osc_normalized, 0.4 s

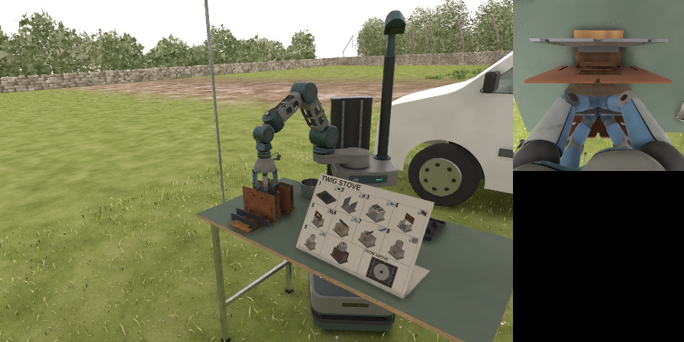R 342 -446 908, 0 0 -100, 99 11 0, 3, tips 0 -11 156, 11 0 156, 0 11 156, -11 0 156. Base. Camera 1747 -310 1479, -94 -12 -32, -11 99 -5

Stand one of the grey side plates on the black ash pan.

[-0.003, 0.001, 0.208, 0.000, 0.000, 0.000, 1.00, 0.000, 0.000, 0.000, 0.000, 0.000, 0.000, 0.000, 0.000, 0.000, 0.000, 0.000, 0.000, 0.000, 0.000, 0.000]
